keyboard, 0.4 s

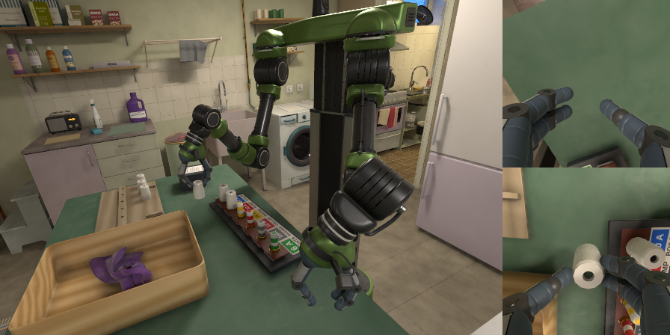R -223 388 840, -1 100 1, 83 0 56, 29, tips 0 -22 145, 12 23 146, -12 23 146. L 106 416 356, 0 100 0, -100 0 2, 30, tips 0 24 145, 12 -23 147, -12 -23 147. Base. Camera 529, -3 38 93, 100 7 0

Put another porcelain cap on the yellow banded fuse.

R> d86 r18 s41 q9 x14
